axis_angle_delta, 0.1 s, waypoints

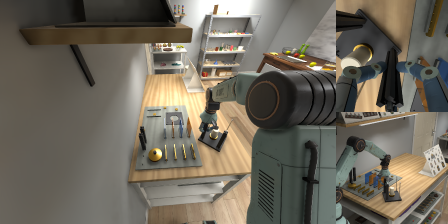R 496 -63 112, 0 -2 -100, 46 89 -2, 20, tips 0 -19 146, 15 8 146, -17 9 146. Base. Head -5 41. Camera 57 203 657, 75 -6 -66, -8 -100 0

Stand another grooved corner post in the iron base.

position: 0.0 0.0 0.2; rotation: 0.74 0.67 -0.03 0.4; gripper: 2.8; thumb: 0.0 -0.5 0.0; index: 0.4 0.3 0.0; middle: -0.4 0.3 0.0
base: 0.0 0.0 0.0
head: 0.4 0.0
